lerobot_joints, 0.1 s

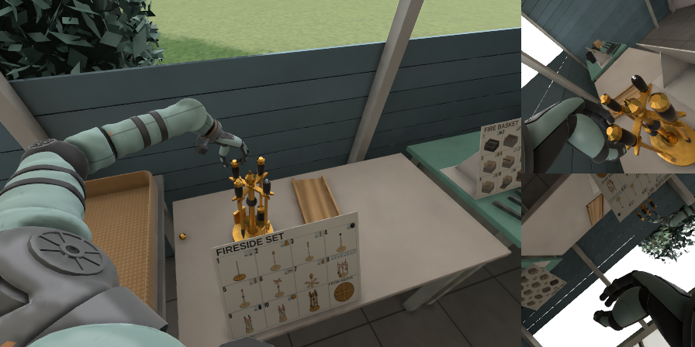R joints -15 65 4 109 -23 13 -12, 459 -437 438, 97 -26 -1, 26 96 -5, 16, tips 13 25 105, 20 54 105, 6 53 105. L joints 32 72 -35 83 110 -61 -13, 496 412 337, -1 1 -100, -82 57 2, 34, tips 13 -16 104, 20 -63 105, 5 -62 105. Torso joints 410. Base. Head 32 44. Camera 64 44 830, 61 38 -69, 53 -85 0
{"right_j1.pos": -15.3, "right_j2.pos": 65.1, "right_j3.pos": 3.5, "right_j4.pos": 108.8, "right_j5.pos": -22.5, "right_j6.pos": 12.7, "right_j7.pos": -12.5, "right_grip.pos": 20, "right_thumb_x.pos": 12.8, "right_thumb_y.pos": 25.2, "right_thumb_z.pos": 104.6, "right_index_x.pos": 19.8, "right_index_y.pos": 54.0, "right_index_z.pos": 105.4, "right_middle_x.pos": 5.7, "right_middle_y.pos": 53.4, "right_middle_z.pos": 105.2, "left_j1.pos": 32.1, "left_j2.pos": 71.8, "left_j3.pos": -34.6, "left_j4.pos": 82.9, "left_j5.pos": 109.9, "left_j6.pos": -61.1, "left_j7.pos": -12.6, "left_grip.pos": 42, "left_thumb_x.pos": 13.1, "left_thumb_y.pos": -15.9, "left_thumb_z.pos": 104.3, "left_index_x.pos": 20.4, "left_index_y.pos": -62.9, "left_index_z.pos": 105.3, "left_middle_x.pos": 5.4, "left_middle_y.pos": -62.3, "left_middle_z.pos": 105.0, "t1.pos": 410.3, "forward.pos": 0.0, "left.pos": 0.0, "turn_left.pos": 0.0, "pan.pos": 32.0, "tilt.pos": 43.5}

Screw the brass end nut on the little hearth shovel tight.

{"right_j1.pos": -15.3, "right_j2.pos": 65.1, "right_j3.pos": 3.5, "right_j4.pos": 108.8, "right_j5.pos": -22.5, "right_j6.pos": 12.6, "right_j7.pos": -12.4, "right_grip.pos": 20, "right_thumb_x.pos": 12.5, "right_thumb_y.pos": 25.2, "right_thumb_z.pos": 104.8, "right_index_x.pos": 19.8, "right_index_y.pos": 54.0, "right_index_z.pos": 105.4, "right_middle_x.pos": 5.6, "right_middle_y.pos": 53.7, "right_middle_z.pos": 105.2, "left_j1.pos": 32.0, "left_j2.pos": 76.1, "left_j3.pos": -40.1, "left_j4.pos": 94.0, "left_j5.pos": 83.7, "left_j6.pos": -53.6, "left_j7.pos": 31.0, "left_grip.pos": 42, "left_thumb_x.pos": 13.1, "left_thumb_y.pos": -15.6, "left_thumb_z.pos": 104.5, "left_index_x.pos": 20.5, "left_index_y.pos": -62.6, "left_index_z.pos": 105.3, "left_middle_x.pos": 5.4, "left_middle_y.pos": -62.4, "left_middle_z.pos": 105.0, "t1.pos": 410.3, "forward.pos": 0.0, "left.pos": 0.0, "turn_left.pos": 0.0, "pan.pos": 31.9, "tilt.pos": 43.5}
